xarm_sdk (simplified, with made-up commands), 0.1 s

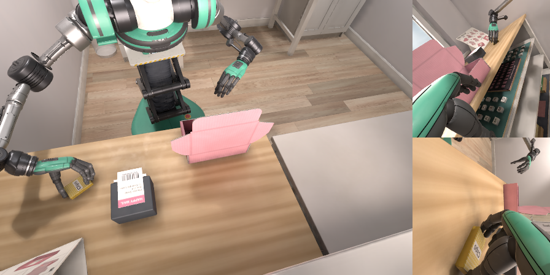R 592 -423 767, 57 24 -79, -39 92 -1, 74, tips 16 -9 124, 21 80 125, 4 80 125, -12 63 122, -27 66 109. L 398 202 803, 22 -36 -91, -45 79 -42, 96, tips 15 10 124, 21 -104 124, 4 -105 125, -12 -105 122, -28 -102 104. Base. Camera 963 -161 1447, -47 25 -84, 39 92 5
right.set_servo_cartesian([592.2, -423.0, 767.4, -179.5, 38.2, -156.6])
right.set_gripper_position(656)
right.move_thumb(15.6, -9.4, 123.6)
right.move_index(20.5, 79.5, 125.3)
right.move_middle(4.0, 79.8, 124.8)
right.move_ring(-12.1, 63.3, 121.7)
right.move_little(-27.4, 65.6, 109.0)
left.set_servo_cartesian([397.9, 201.6, 802.7, -155.0, 0.5, -150.3])
left.set_gripper_position(850)
left.move_thumb(15.0, 10.4, 123.6)
left.move_index(21.2, -104.0, 124.4)
left.move_middle(4.1, -104.8, 125.1)
left.move_ring(-12.5, -105.0, 121.9)
left.move_little(-27.7, -102.1, 103.5)
base.move(0.0, 0.0, 0.0)

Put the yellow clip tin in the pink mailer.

right.set_servo_cartesian([592.6, -423.3, 766.5, -179.3, 38.2, -156.5])
right.set_gripper_position(548)
right.move_thumb(15.1, 4.6, 126.2)
right.move_index(20.5, 75.1, 125.3)
right.move_middle(4.0, 77.8, 124.8)
right.move_ring(-12.0, 75.0, 121.7)
right.move_little(-27.4, 77.3, 109.0)
left.set_servo_cartesian([398.2, 201.5, 802.6, -155.1, 0.5, -150.3])
left.move_thumb(15.1, 10.7, 122.9)
left.move_index(21.1, -104.1, 124.4)
left.move_middle(4.1, -105.0, 125.0)
left.move_little(-28.1, -104.0, 103.0)
base.move(0.2, 0.1, 0.0)
